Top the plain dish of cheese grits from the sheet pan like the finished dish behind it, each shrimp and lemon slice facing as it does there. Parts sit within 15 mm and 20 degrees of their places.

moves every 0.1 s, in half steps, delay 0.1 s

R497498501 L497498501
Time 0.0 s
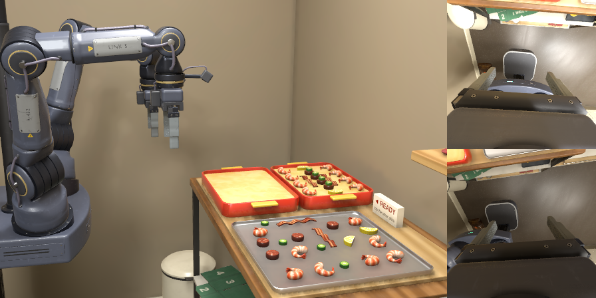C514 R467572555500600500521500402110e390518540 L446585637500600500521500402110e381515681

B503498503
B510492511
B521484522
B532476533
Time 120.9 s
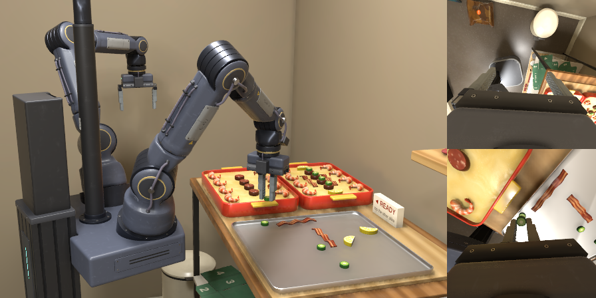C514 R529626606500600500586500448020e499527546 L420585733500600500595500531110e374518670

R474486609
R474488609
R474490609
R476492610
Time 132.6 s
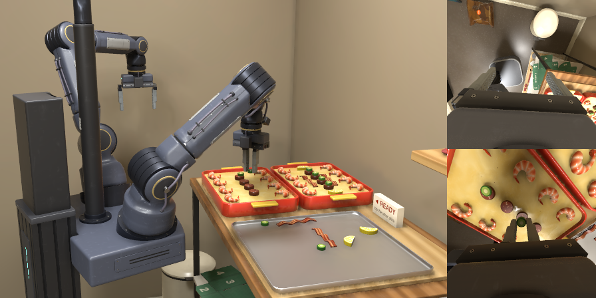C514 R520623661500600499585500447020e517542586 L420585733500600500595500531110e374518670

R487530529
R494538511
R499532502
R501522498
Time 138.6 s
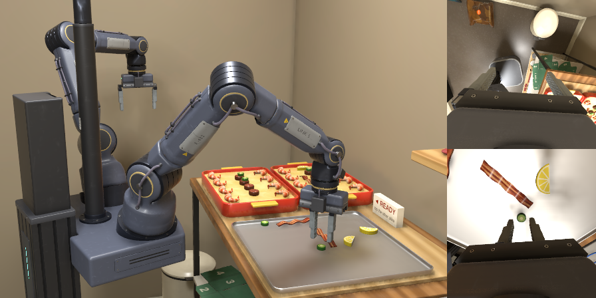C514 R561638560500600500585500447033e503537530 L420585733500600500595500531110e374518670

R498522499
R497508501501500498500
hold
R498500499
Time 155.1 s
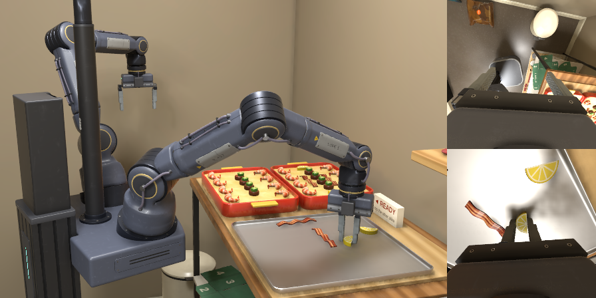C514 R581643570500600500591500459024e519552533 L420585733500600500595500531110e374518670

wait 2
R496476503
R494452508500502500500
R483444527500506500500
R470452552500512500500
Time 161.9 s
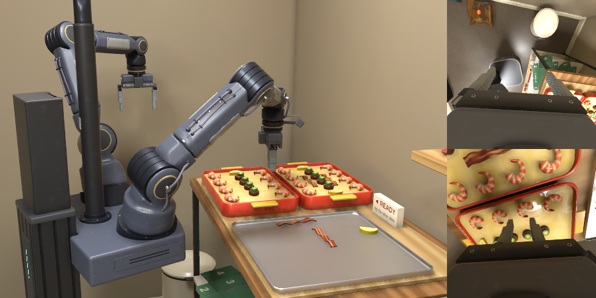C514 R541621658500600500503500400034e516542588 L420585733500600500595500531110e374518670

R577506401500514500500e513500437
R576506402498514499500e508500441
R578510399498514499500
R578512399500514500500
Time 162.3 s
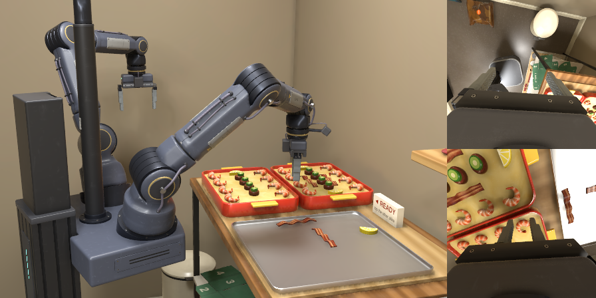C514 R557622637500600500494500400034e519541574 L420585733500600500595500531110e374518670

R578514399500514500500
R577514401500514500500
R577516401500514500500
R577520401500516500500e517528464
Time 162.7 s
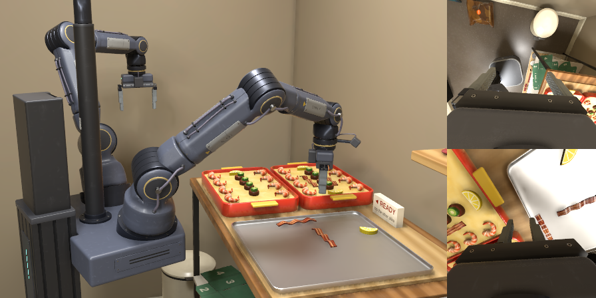C514 R574626616499600500483500401034e521543564 L420585733500600500595500531110e374518670

R577522401499516497500e522536466
R575524401499514497500
R567526411500512500500
R559530423500510500500
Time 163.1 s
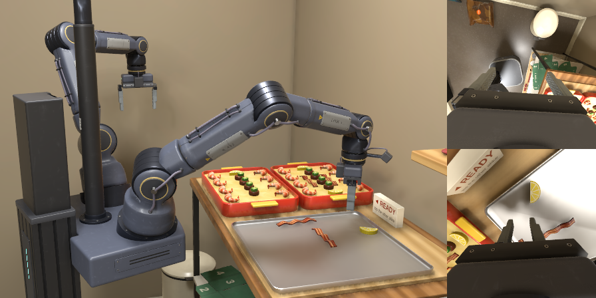C514 R590631596500600500473500404034e525550557 L420585733500600500595500531110e374518670

R542530445498508499500
R525524466
R510512485501502498500
hold
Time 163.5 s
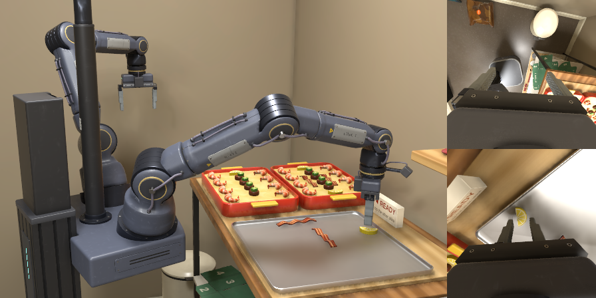C514 R598636585500600500468500405034e529557555 L420585733500600500595500531110e374518670

hold
hold
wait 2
R497498501
R496498503
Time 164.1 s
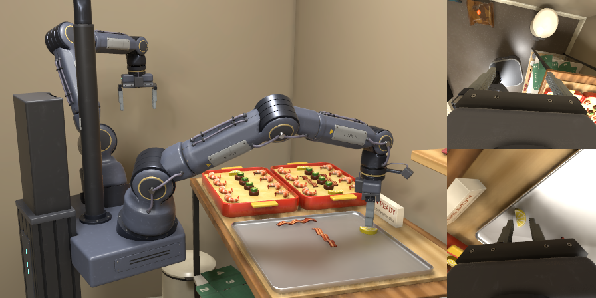C514 R599637585500600500468500405034e529557555 L420585733500600500595500531110e374518670

hold
hold
hold
R500518500500498500500
R500534500500496500500
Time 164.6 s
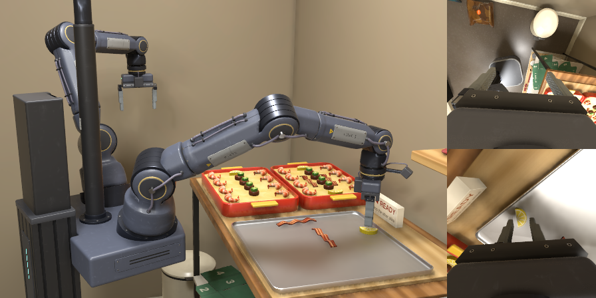C514 R598637586500600500468500405034e529557555 L420585733500600500595500531110e374518670

R498536499
R498522499
hold
hold
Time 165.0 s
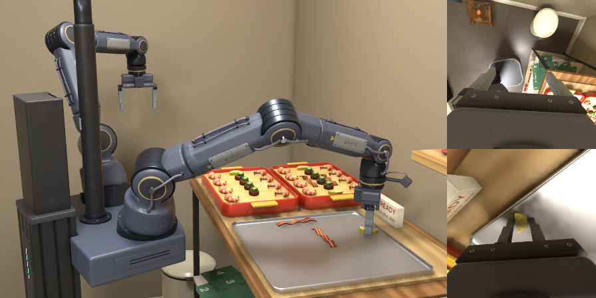C514 R599643586500600500470500405034e530560555 L420585733500600500595500531110e374518670

R498498499
hold
R498498499500500500487
hold
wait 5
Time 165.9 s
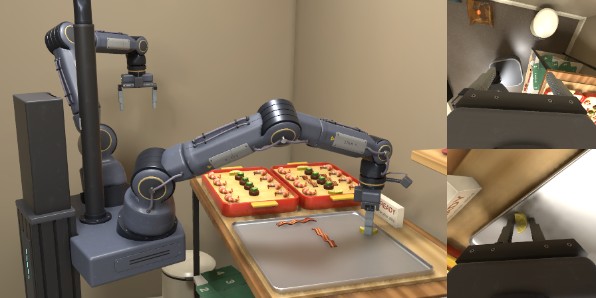C514 R599643586500600500470500405031e530560555 L420585733500600500595500531110e374518670

hold
hold
hold
R496474500
R489452503500498500500
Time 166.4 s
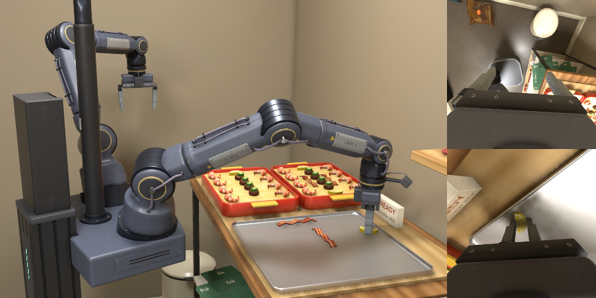C514 R599643586500600500470500405023e530560555 L420585733500600500595500531110e374518670

R471442516498494499500
R448454529500488500500e473456490
R425460544500484500500e465446489
R409468552500482500500e462444491
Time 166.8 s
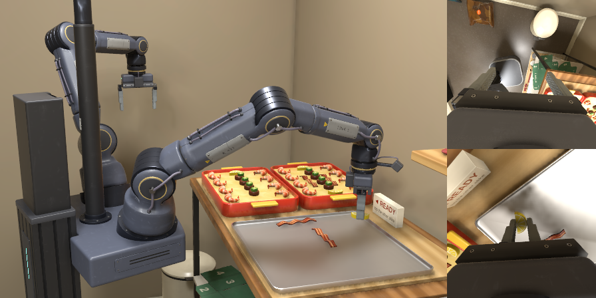C514 R591633590500600500475500403023e526553554 L420585733500600500595500531110e374518670

R400472561500480500500
R399478558500478500500
R402482557499478502500
R402484557501480503500
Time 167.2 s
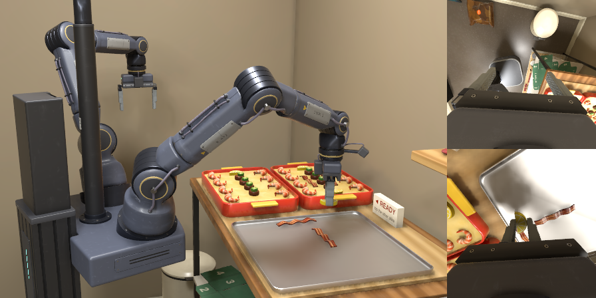C514 R571628602501600500490500400023e518541553 L420585733500600500595500531110e374518670

R401488559502480501500
R399490558500480500500e477476508
R400494556500480500500
R401498559500478500500
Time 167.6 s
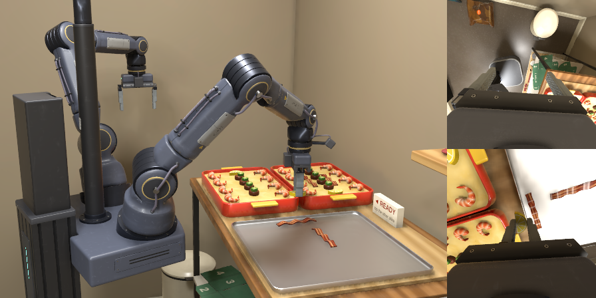C514 R551626614501600499505499400023e511534555 L420585733500600500595500531110e374518670

R405504556501480503500
R412508551501482503500
R427514540502486501500
R447520528500488500500
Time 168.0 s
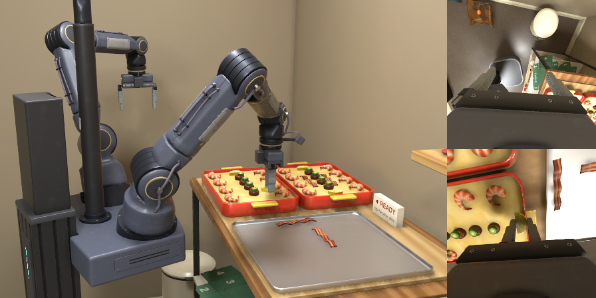C514 R532627626500600500518500402023e509531560 L420585733500600500595500531110e374518670

R471530516
R487538507
R496532500
R496520498
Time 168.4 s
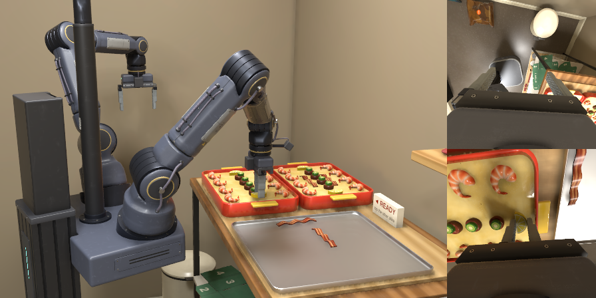C514 R526634629500600499522499403023e511533565 L420585733500600500595500531110e374518670

R498510499
Re506508497
hold
R499498497
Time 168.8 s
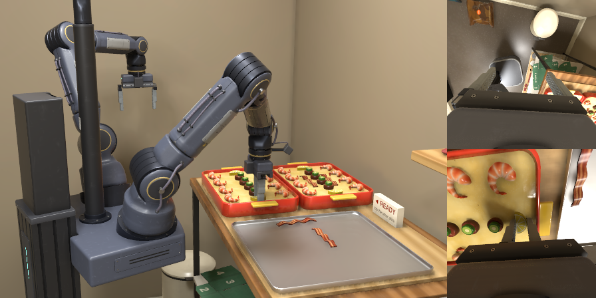C514 R526636629500600500522500403023e512534565 L420585733500600500595500531110e374518670

R499498497500500500507
hold
hold
hold
hold
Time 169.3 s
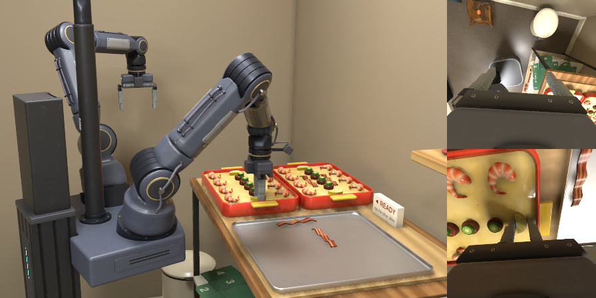C514 R526636629500600500522500403030e512534565 L420585733500600500595500531110e374518670

hold
hold
hold
R500500496
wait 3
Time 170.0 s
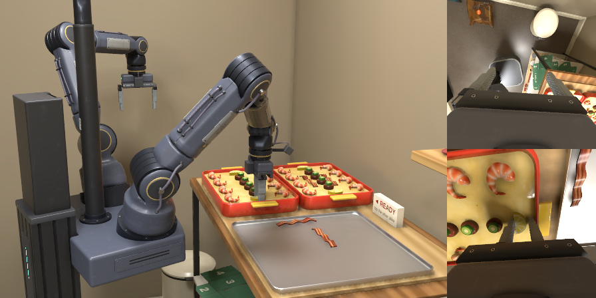C514 R526636629500600500522500403030e512534565 L420585733500600500595500531110e374518670

R501476498
R506456492
R524454472501498498500
R545470449500494500500
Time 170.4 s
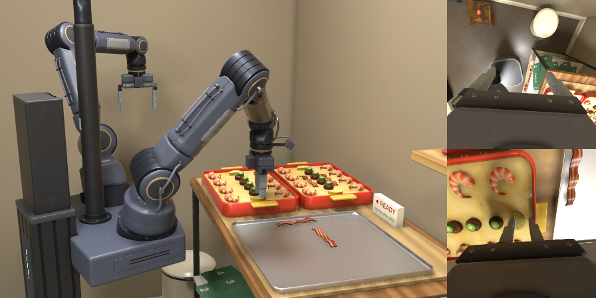C514 R528630628500600500523500403030e510533563 L420585733500600500595500531110e374518670

R567486429500494500500
R581498416500494500500
R582512412500494500500e507512456
R572524423500494500500e514520465
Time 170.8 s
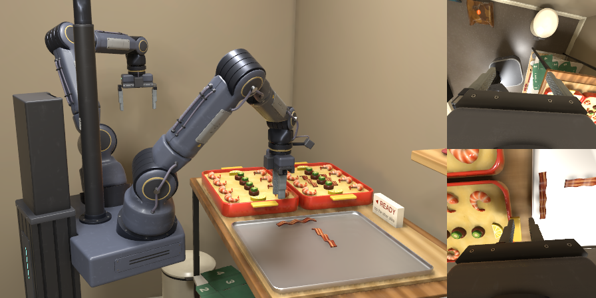C514 R542628613500600500527500404030e508531554 L420585733500600500595500531110e374518670

R551540446500494500500e522524480
R531546467
R513532484
hold
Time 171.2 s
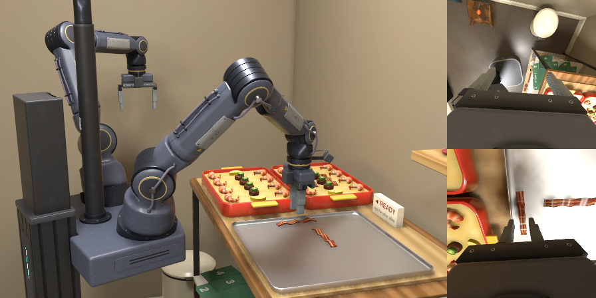C514 R552636603500600500530500405030e512536549 L420585733500600500595500531110e374518670

hold
hold
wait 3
R499498502
hold
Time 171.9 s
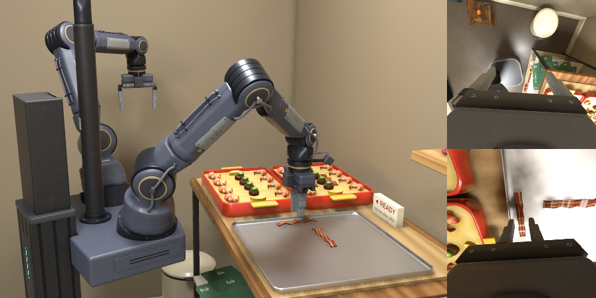C514 R552637602500600500530500405030e512536549 L420585733500600500595500531110e374518670

hold
hold
R499504497
R498510495500498500500
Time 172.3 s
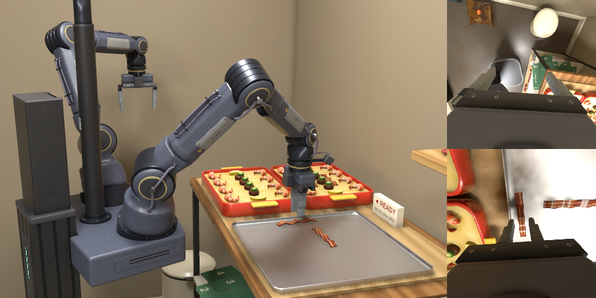C514 R552637603500600500530500405030e512536549 L420585733500600500595500531110e374518670

R498520495
R499528497
R498526499
R498518499
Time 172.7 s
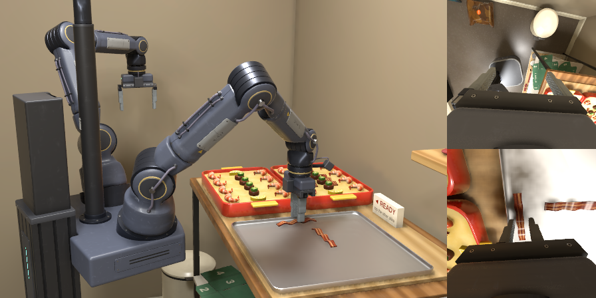C514 R552641602500600500531500405030e514538550 L420585733500600500595500531110e374518670

R499508497
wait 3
R498498499500500500484
hold
hold
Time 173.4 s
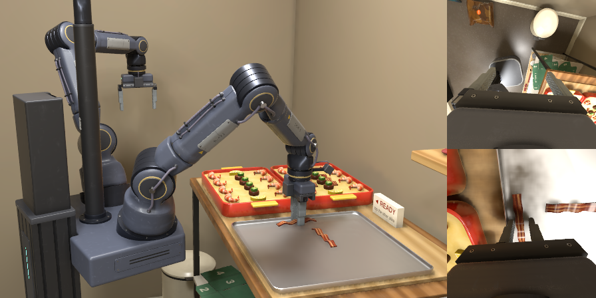C514 R552643602500600500531500405030e515539550 L420585733500600500595500531110e374518670

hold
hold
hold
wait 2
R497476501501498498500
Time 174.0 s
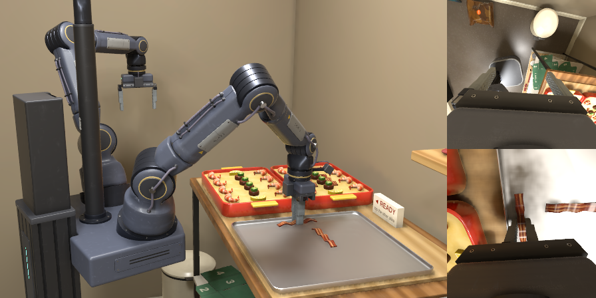C514 R552643602500600500531500405016e515539550 L420585733500600500595500531110e374518670

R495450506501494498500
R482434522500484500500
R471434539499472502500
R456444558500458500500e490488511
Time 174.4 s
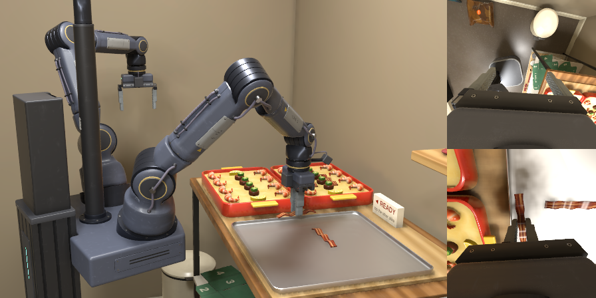C514 R550635604500600500536500407016e511535550 L420585733500600500595500531110e374518670

R447454571500448500500
R442468576500442500500
R440476579500440500500
R440484579500440500500
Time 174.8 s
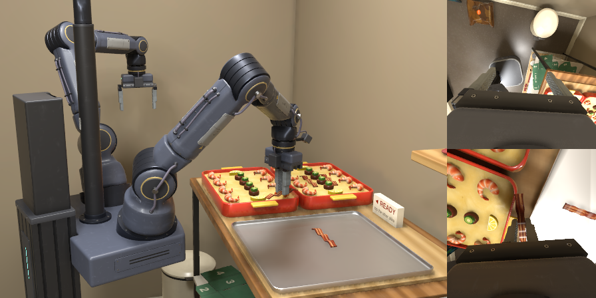C514 R541625618500600500565500424016e510534554 L420585733500600500595500531110e374518670

R442490576500442500500
R441494577502442501500e527522548
R440498579502442501500
R441504577502442501500
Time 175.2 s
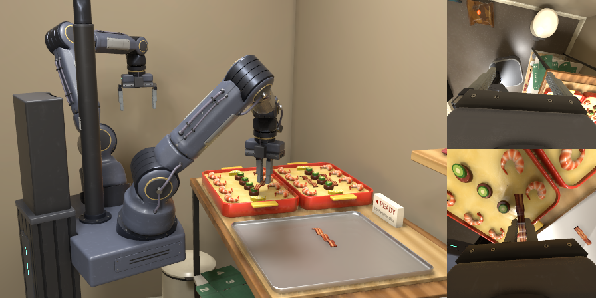C514 R529623634500600500591500459016e514536563 L420585733500600500595500531110e374518670

R442508576500442500500
R444512572500444500500
R448516568500450500500
R458522555500460500500e515532558
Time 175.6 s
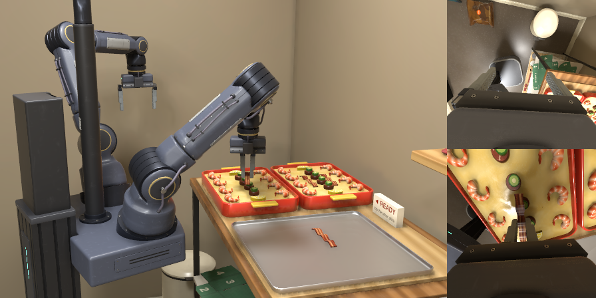C514 R517625651500600500600500499016e518541576 L420585733500600500595500531110e374518670

R468528540502470501500
R483534520502482501500
R491538509
R497532501
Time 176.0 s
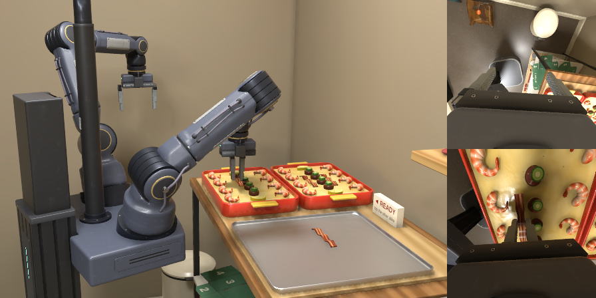C514 R510630660500600500598500522016e521547586 L420585733500600500595500531110e374518670

R501522498
R500510496501500498500
hold
hold
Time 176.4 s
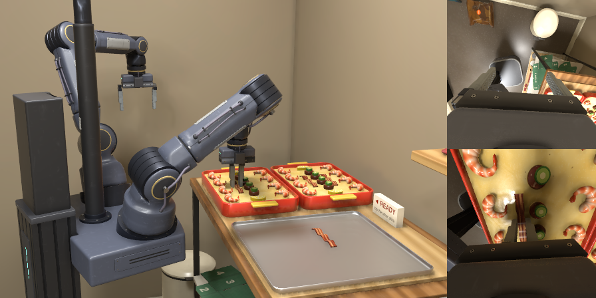C514 R510636660500600500597500523016e522549588 L420585733500600500595500531110e374518670

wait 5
R501498498500500500513
hold
R499500497
hold
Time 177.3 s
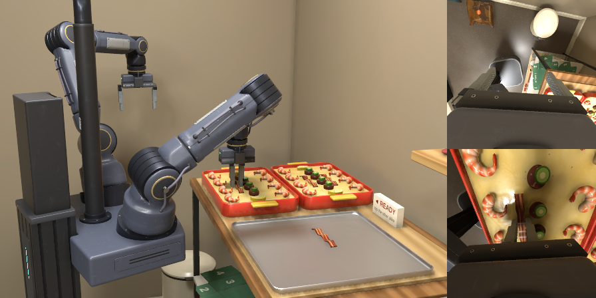C514 R510636660500600500597500523016e522549588 L420585733500600500595500531110e374518670

hold
hold
hold
hold
R500470496
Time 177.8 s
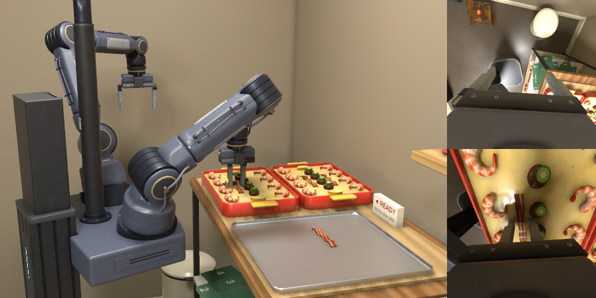C514 R510636660500600500597500523029e522549588 L420585733500600500595500531110e374518670

R506442489
R519438469e494476456
R536454444
R555472418
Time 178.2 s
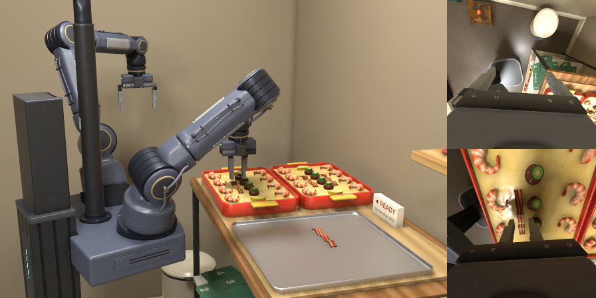C514 R511627658500600500597500523029e520545583 L420585733500600500595500531110e374518670

R565480403500498500500
R570488392
R569496391e486490407
R571502391500498500500
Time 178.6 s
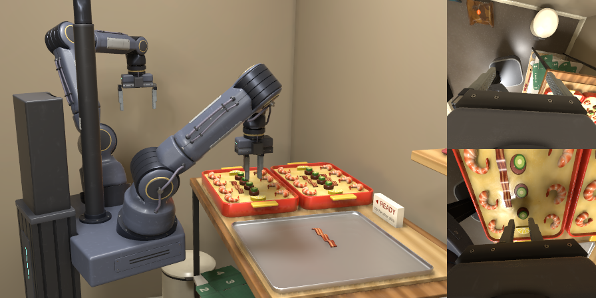C514 R524623639500600500597500524029e518540565 L420585733500600500595500531110e374518670

R571508391
R569510394
R569514394
R572518393498498499500e487508443
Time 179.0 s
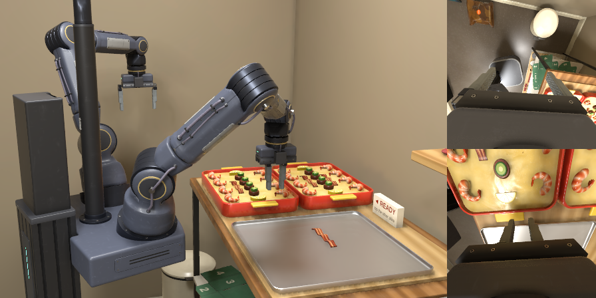C514 R539624617500600501597500525029e514539547 L420585733500600500595500531110e374518670

R572520393e492514446
R569524394e493518453
R568526396500500500500e495520459
R562530404500498500500e501524464
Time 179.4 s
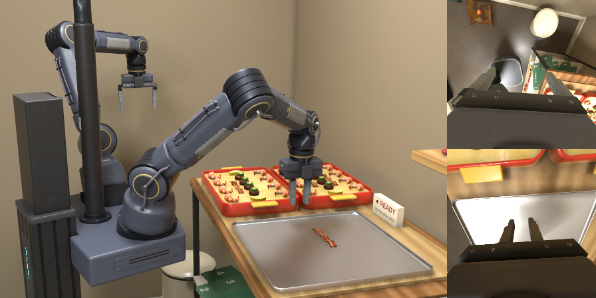C514 R554628595500600500597500526029e511541536 L420585733500600500595500531110e374518670

R553530417e507524470
R537530443
R524524463
R509514482
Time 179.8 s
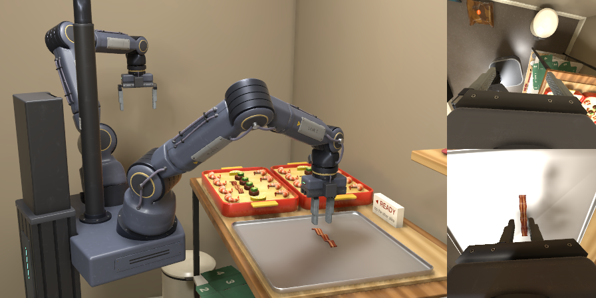C514 R565635578500600501596500527029e512546529 L420585733500600500595500531110e374517670

hold
hold
hold
hold
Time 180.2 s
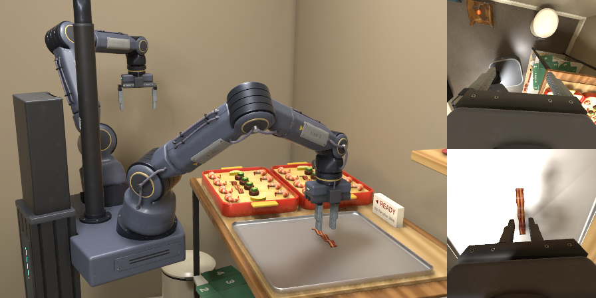C514 R567637576500600500596500527029e512547529 L420585733500600500595500531110e374518670

hold
R497498501
R496498503
hold
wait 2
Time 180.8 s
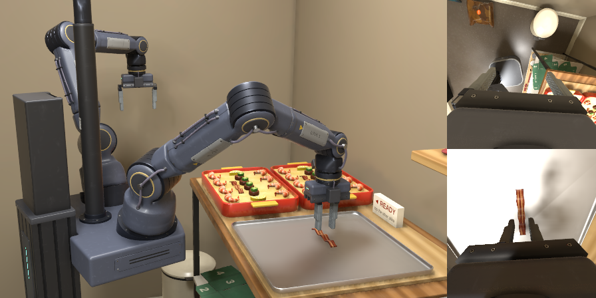C514 R566637576500600500596500527029e512546529 L420585733500600500595500531110e374518670

R498504504500502500500
R498510508500504500500
R496520507
R496526503
R497526501
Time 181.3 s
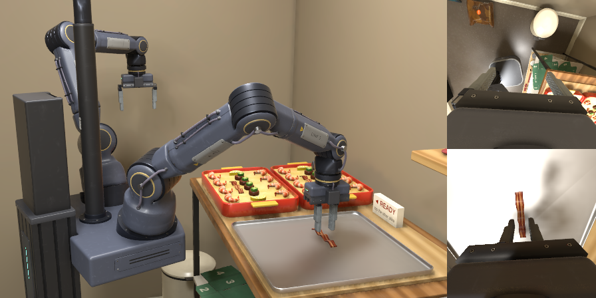C514 R566639577500600500597500525029e514548530 L420585733500600500595500531110e374518670

R500518500
hold
R498502499
hold
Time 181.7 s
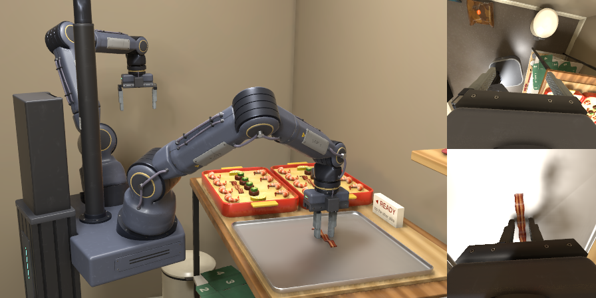C514 R566643578500600500597500525029e515549530 L420585733500600500595500531110e374518670

hold
R498498499500500500485
hold
hold
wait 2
